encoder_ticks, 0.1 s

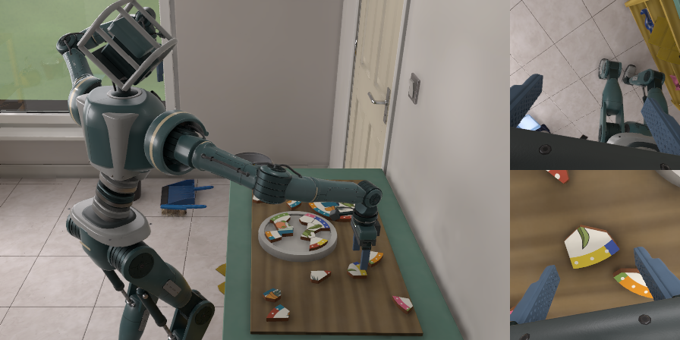R joints 64 85 -82 66 -85 73 -158, 358 -652 69, -1 0 -100, 66 75 -1, 83. L joints 143 67 -106 114 -57 110 -129, 329 301 399, 0 -1 -100, 0 -100 1, 110. Torso joints 387. Base. Camera -791 -1342 1033, 63 62 -47, 70 -71 1
2773,3010,1120,2799,1078,2881,251,83,3671,2805,837,3346,1398,3302,576,110,387,0,0,2048

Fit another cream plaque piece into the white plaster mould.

2771,3009,1119,2797,1079,2877,251,83,3671,2805,837,3346,1398,3302,576,110,387,0,0,2048
